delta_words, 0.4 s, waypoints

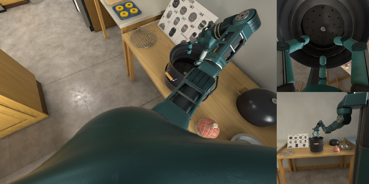R 304 506 459, -5 100 3, 71 6 -70, 66, tips 0 -46 153, 34 20 153, -34 20 153. Base. Camera 776, 0 89 45, 100 0 0

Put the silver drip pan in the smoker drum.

R right 60 up 18 near 62 tipaway 3 cw 9 tipright 3 close 31t500519499i486492498m514492498 B500500500
